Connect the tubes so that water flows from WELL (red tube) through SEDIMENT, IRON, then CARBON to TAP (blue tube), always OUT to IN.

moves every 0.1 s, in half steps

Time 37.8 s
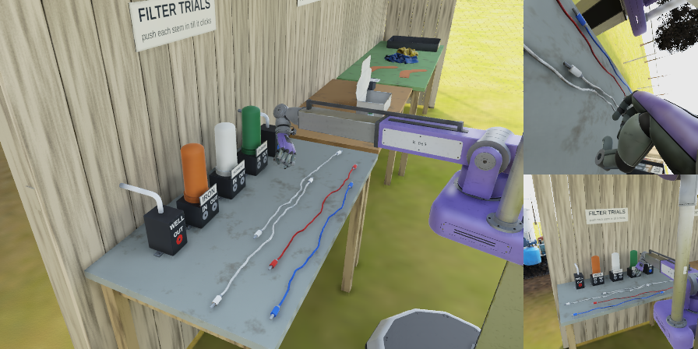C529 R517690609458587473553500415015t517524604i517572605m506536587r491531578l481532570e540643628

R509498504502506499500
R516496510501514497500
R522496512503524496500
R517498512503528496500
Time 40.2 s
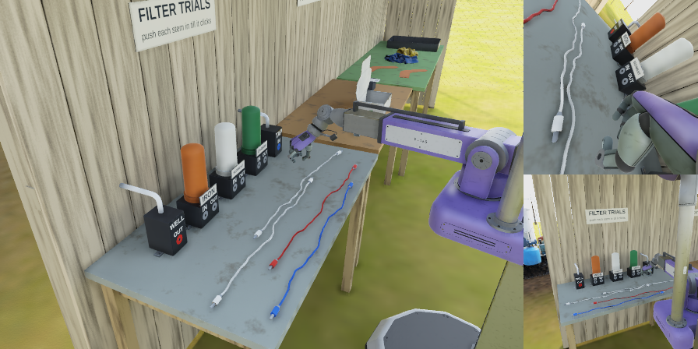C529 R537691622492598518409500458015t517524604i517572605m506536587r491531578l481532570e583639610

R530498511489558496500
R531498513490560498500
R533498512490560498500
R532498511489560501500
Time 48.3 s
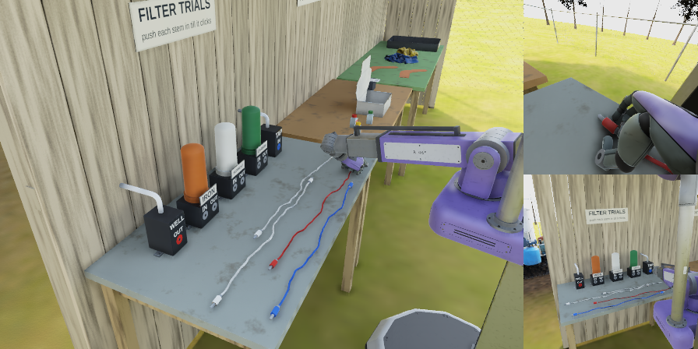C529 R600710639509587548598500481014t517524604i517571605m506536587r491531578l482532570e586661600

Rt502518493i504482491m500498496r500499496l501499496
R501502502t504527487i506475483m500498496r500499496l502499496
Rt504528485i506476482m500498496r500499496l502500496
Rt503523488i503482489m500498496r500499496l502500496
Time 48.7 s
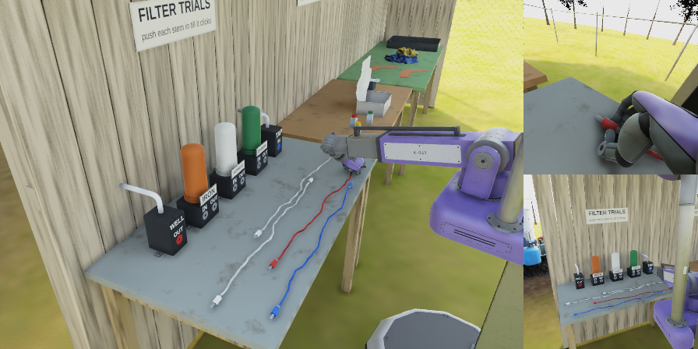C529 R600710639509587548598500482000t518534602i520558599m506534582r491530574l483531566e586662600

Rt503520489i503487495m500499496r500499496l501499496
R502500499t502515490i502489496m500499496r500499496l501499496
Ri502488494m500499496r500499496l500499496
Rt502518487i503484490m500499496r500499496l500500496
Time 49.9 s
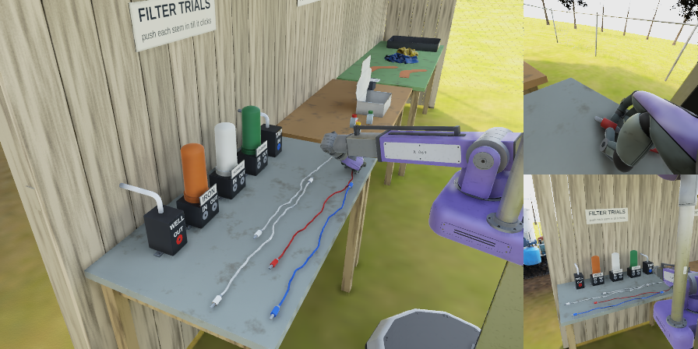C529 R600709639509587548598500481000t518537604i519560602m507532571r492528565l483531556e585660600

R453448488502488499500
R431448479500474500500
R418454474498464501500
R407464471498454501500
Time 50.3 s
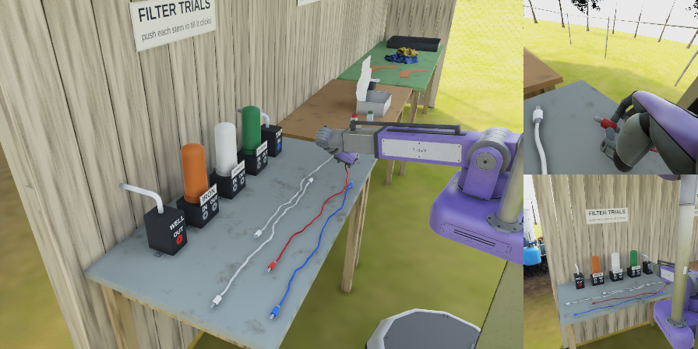C529 R588699635502587549600500496000t518537604i519560602m507532570r492528565l483531556e578653594

R401472469500452500500
R399478464500452500500
R396482458500454500500
R392484454500454500500t504524477i505478482m500500499r500501498
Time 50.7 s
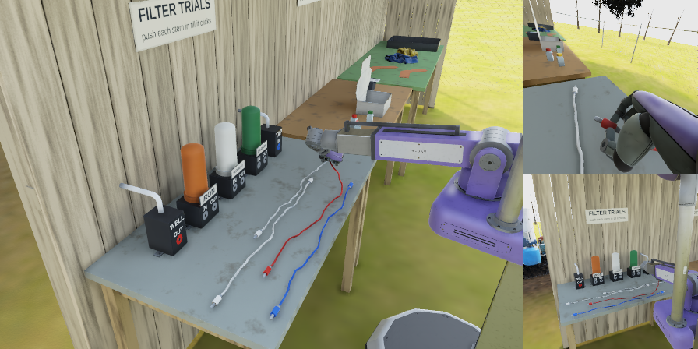C529 R568695629488587547596499526000t518537604i519560602m507532570r492528565l483531556e569649582

R390488450498454501500
R385490446498452501500
R383492441499450503500
R380494435499448503500
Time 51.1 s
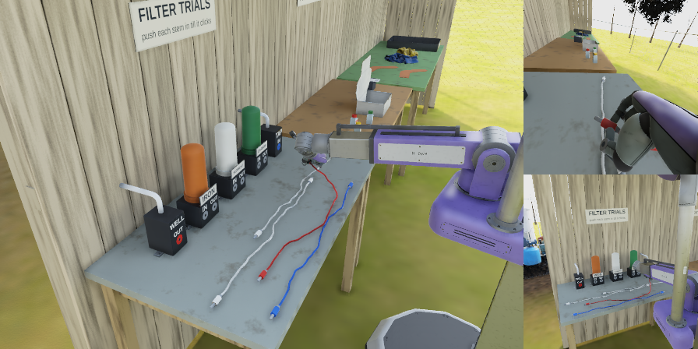C529 R545693618475588541584499554000t519537604i519560602m507532570r492529564l483531556e559647570

R378498432498446501500
R377502425498444501500
R379504420498442501500
R380506413498444501500
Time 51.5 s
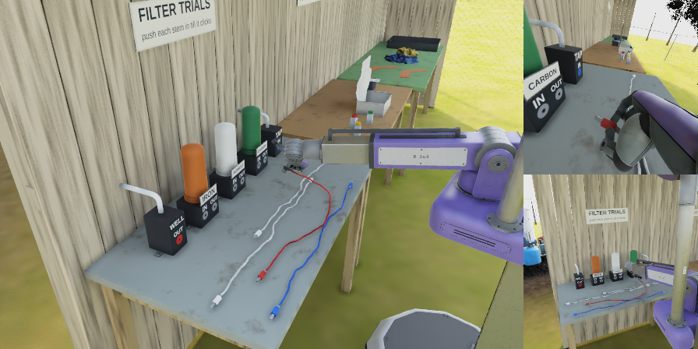C529 R524693606464588531564499577000t519537604i519560602m507532570r492529564l483531556e550647558

R383508411500448500500
R390512412500462500500
R397516411499478503500
R407520419
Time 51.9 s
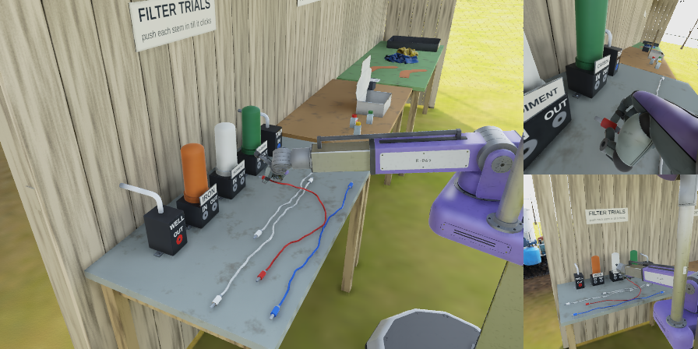C529 R499695587457588519537498593000t519537604i519560602m507532570r492529564l483531556e538650546

R419522429
R436524454498498501500t503524476i505478483
R452522475
R474516493
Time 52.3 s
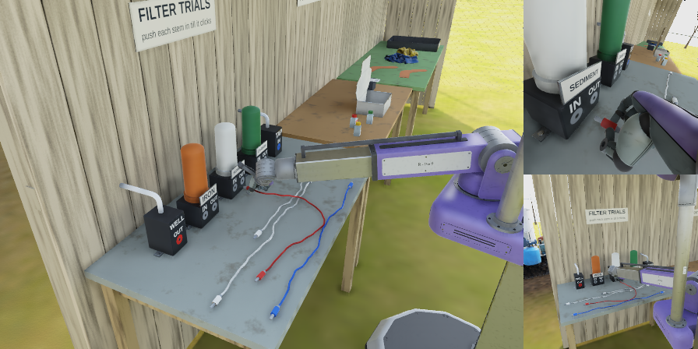C529 R486700576456588517536499593000t518537604i519560602m507532570r492529564l483531556e526654538

R491506500
hold
hold
hold
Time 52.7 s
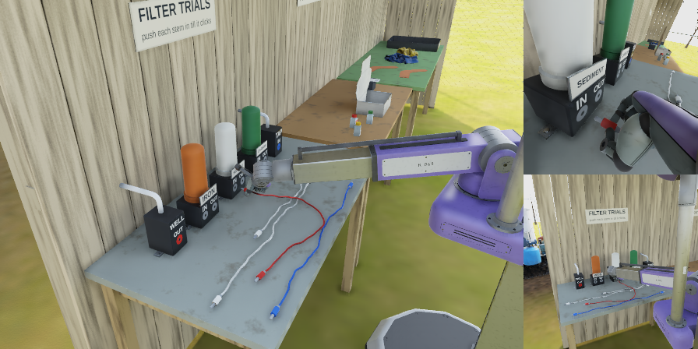C529 R484701576456588517536500593000t518537603i519560602m507532570r492529564l483531556e524655538

R489496505499498498500
R478496509499496498500
R472496512499494498500
R479496511499496498500
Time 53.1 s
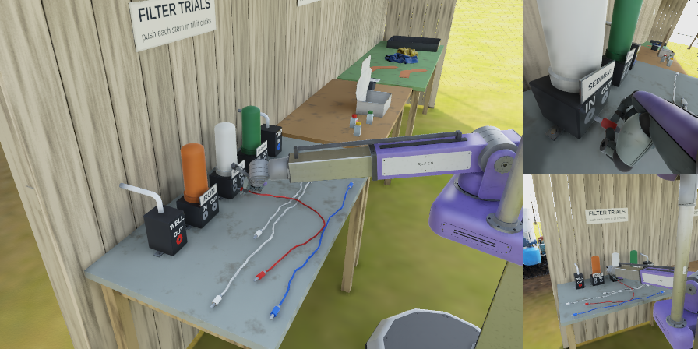C529 R480701578457589516533500594000t518537603i519560602m507532570r492529564l483531556e521654539

R485496510
R488496508
R489498505
R490498503500502500500
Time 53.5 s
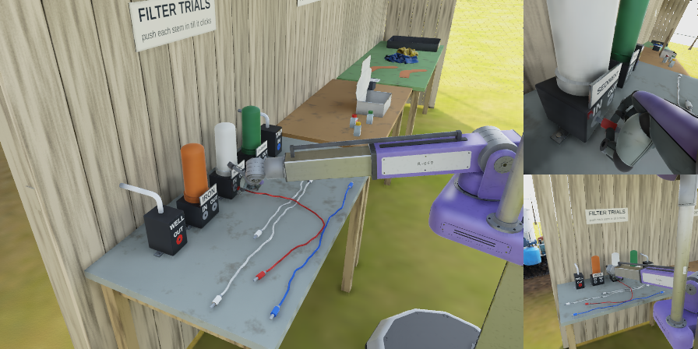C529 R477701579458589515533500594000t518537603i519560602m507532570r492529564l483531556e518654541

R490498503
R490498503501504502500t503524475i505478484
R487500505501504502500
R483500506500504500500
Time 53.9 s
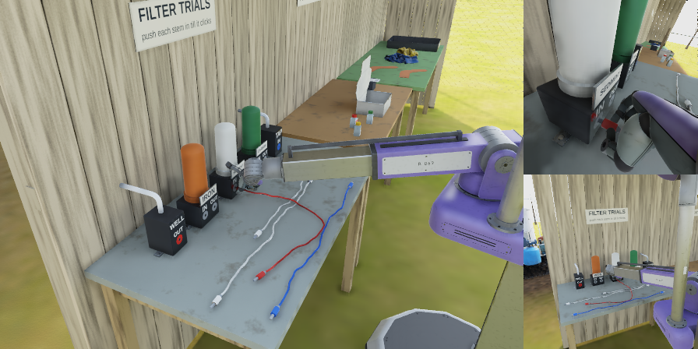C529 R476701579457589517535499594000t517537603i519560602m507532570r492529564l483531556e516655541

R477502507499504498500
R477502507500506500500
R472504507t506524480i506477481
R471504508500504500500
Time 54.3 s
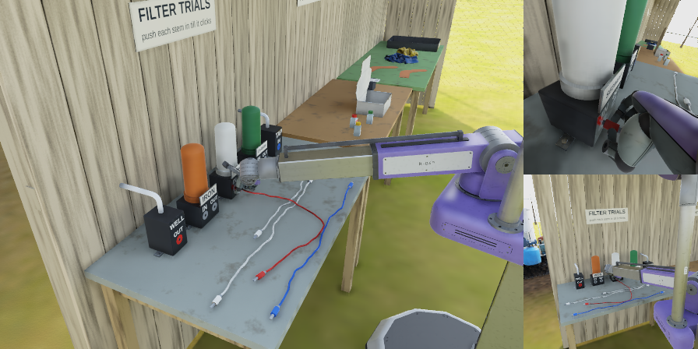C529 R474701580458589519539499592000t515538603i519561602m507532570r492529564l483531556e512655541

R472504507
hold
hold
R492502502500494500500
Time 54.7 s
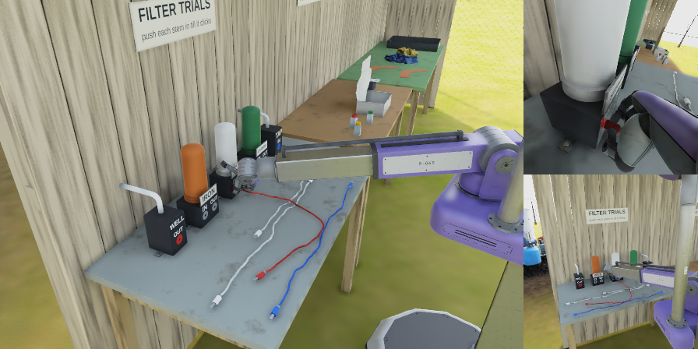C529 R473701581458589519541499591000t515538603i519561602m507532570r492529564l483531556e510655542

R500500500500490500500
R509498500499488498500
R513498498499488498500
hold
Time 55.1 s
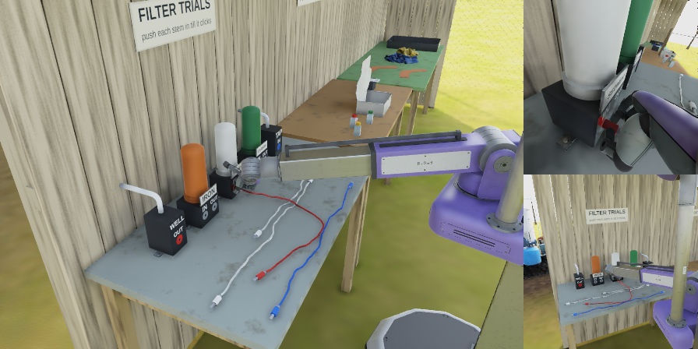C529 R474701581457589516534499594000t519537604i519560602m507532570r492529564l483531556e514654542

R508496498t503524478
hold
hold
R504496500
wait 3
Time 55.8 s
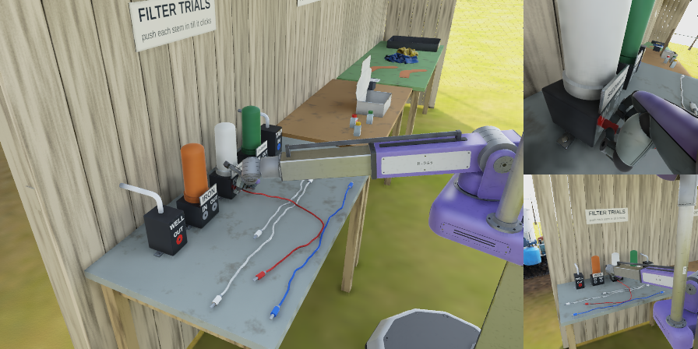C529 R474701581458589515533499594000t519537604i519560602m507532570r492529564l483531556e514654542

Rt501519487i503485490r500500499
Rt500503498i500497499r500500499
Rt500499500i500501500r499500500l499500500
Rr499500500l500500499
Rt500499500i500501500r500500499l501500500
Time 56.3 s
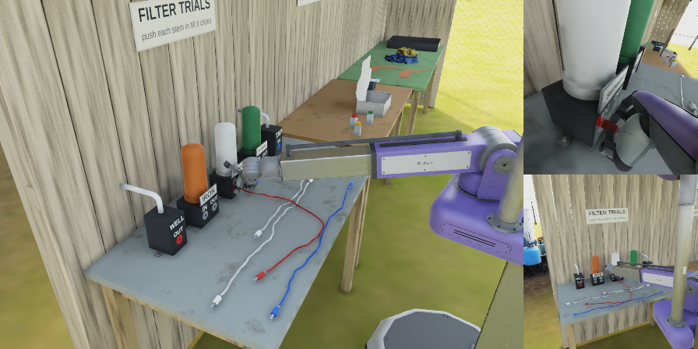C529 R475701581457589516533499594000t519536605i519562602m507532570r491529564l482531556e515654542

Rt500499499r501500500l501500500
Rt500496500i499504501m500500501r500500501l500500501
Rt499491501i498507502m500501507r500500505l500500502
Rt499491501i498508502m500501506r499501510l500500506
Rt499496499i499503501m500502511l500500507
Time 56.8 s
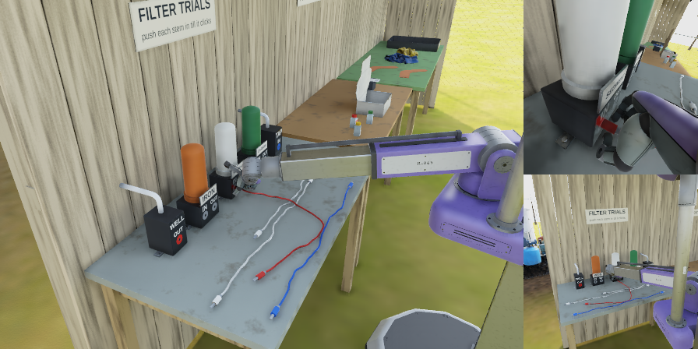C529 R475701581457589516533499594008t518527605i518568604m507533575r492529569l483531558e515654542

R504492496i500499501m500501506r499502508l500500510
R513478482t500502499m500501504r500502505l500501509
R521464458500494500500t499497500i499503501m500501503
R524456427500482500500t499496500m500501503
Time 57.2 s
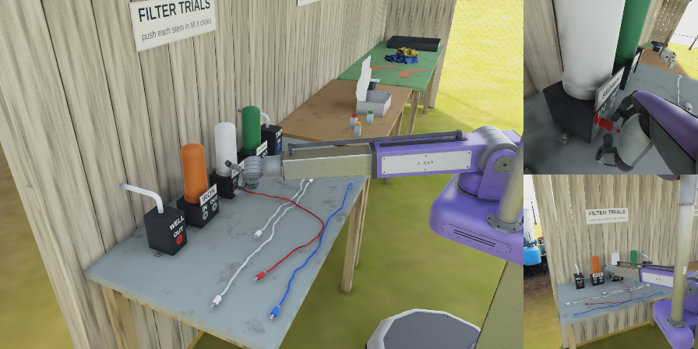C529 R476698577457589515532499595009t518527604i517568605m507534581r491531578l483532569e517652539

R524460401499468503500m500501503l500501502
R522468379499456503500m500501503
R522476370500452504500m499501503
R523484365500452504500m499501503l500500501
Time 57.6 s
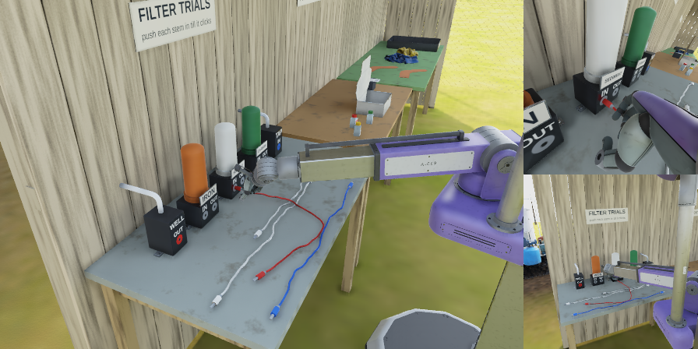C529 R480692556454588504508500600015t517523604i517572606m507535585r491532578l482532570e529646525

R525488364499454503500
R526492366499456503500m500501501
R527494367499458503500
R528498369499460503500
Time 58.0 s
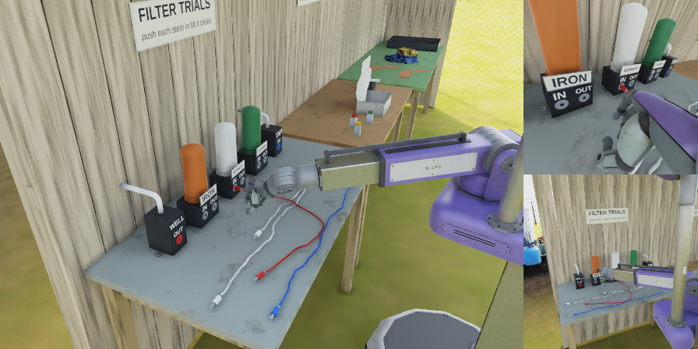C529 R484690530453588491479499598015t517523604i517572606m506536586r491532578l482532570e542646510

R531500370499460503500i500500499
R532502372496460502500
R534502373496460502500
R538504371496458502500
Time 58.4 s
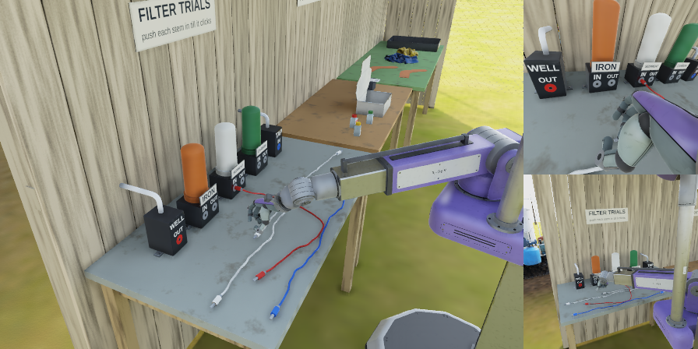C529 R490691504456587478455499589016t517523604i517572605m506536587r491532578l482532570e553646497

R540508370496456502500
R541512372496454502500
R539516382496454502500
R536518399496460502500
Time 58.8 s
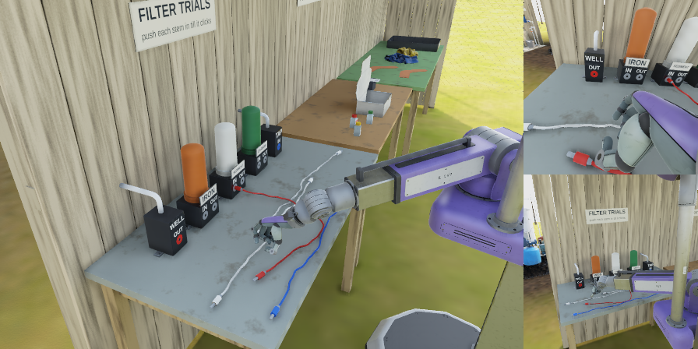C529 R498693480463586466432499573016t517523604i517572605m506536587r492532578l482532570e562648486

R530518422498472501500
R521520449498484501500
R512518471
R506510490
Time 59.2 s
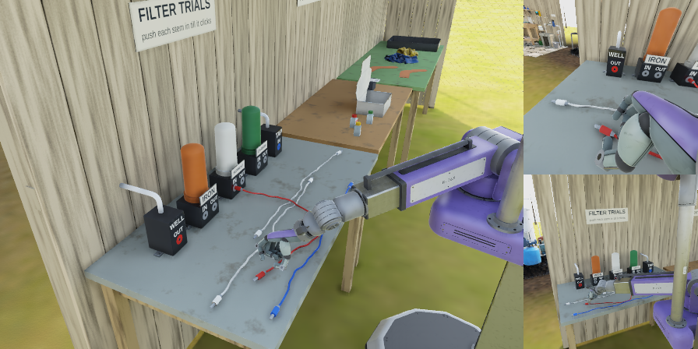C529 R502696468467586461423499563016t517523604i517572605m506536587r492532578l482532570e566651481

hold
hold
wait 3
R499498503
R497498504
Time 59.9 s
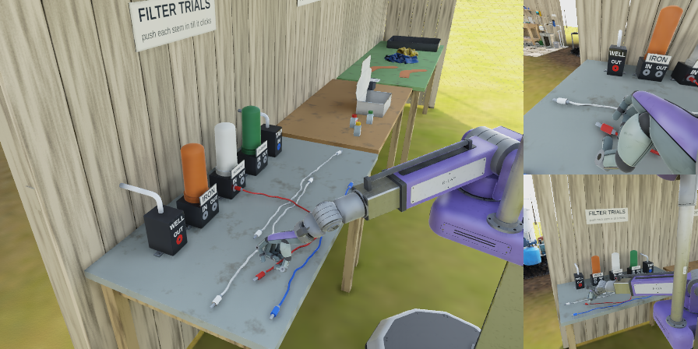C529 R502697467467586460422499563016t517523604i517572605m506536587r492532578l482532570e566652481

hold
hold
hold
R488512506
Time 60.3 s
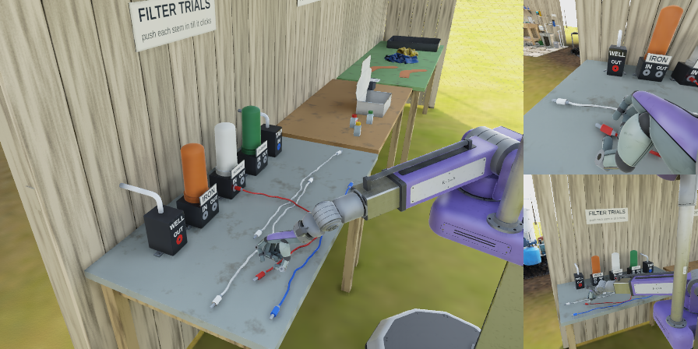C529 R502697468467586460422499563016t517523604i517572605m506536587r492532578l482532570e565652481

R474530511499502498500
R470550511
R478558509t500501500i500499500
R489550505t500503499i500497499
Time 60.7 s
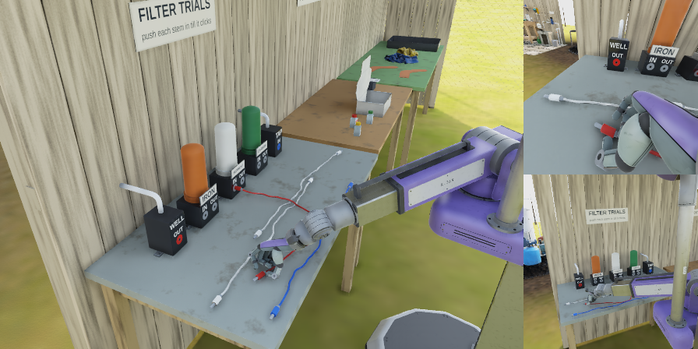C529 R497707469467586460423500564015t517524604i517572605m506536587r492532578l482532570e560658482

R497536504t501509498i502491497m500499497r500499496l501500498
R503518501t500501500i500499500m500500501r500499500l500500501
Rm500500501
Rt500496501i499504502m500501502r500500501
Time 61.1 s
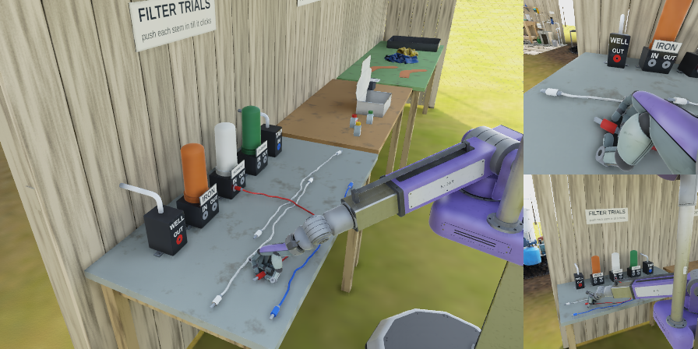C529 R497710470467586460423500564009t518527603i518568604m506536586r492531578l482532570e560662482

Rt500498501i500501502
Rt500503501i500497502
Ri500497501
Rt500504500i500496500
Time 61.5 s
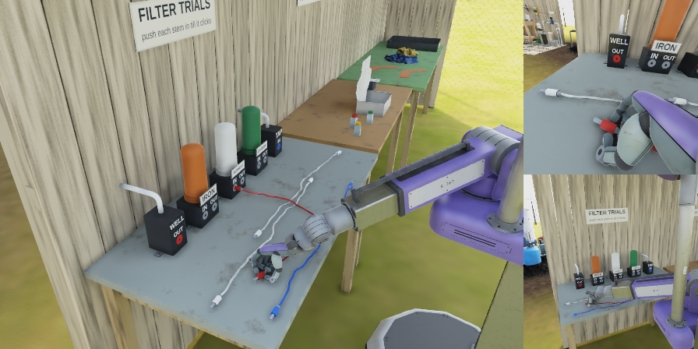C529 R497710470467586460423500564007t518529604i518565604m506536587r492531578l482532570e560662482

Rt499504500i500496500
Ri500496500
Rt499503500i500496500
Rt499503500i500496500
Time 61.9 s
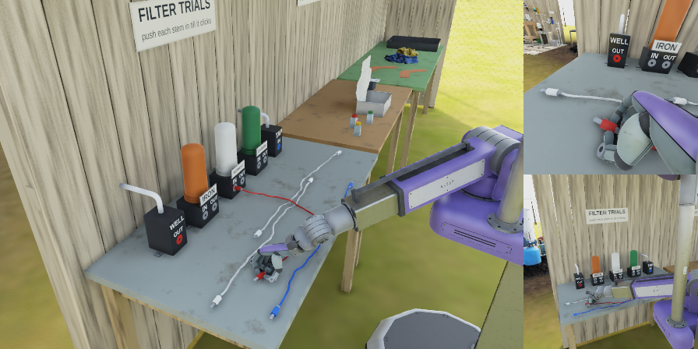C529 R497710470467586460423500564002t518532604i518561604m506536586r492531578l482532570e560662482

Rt499503500i500500501
Rt500505498i501494497r500500499
Rt502518490i504483488m500499497r500499496l501500497
Rt503528481i506475478m500498496l502499496
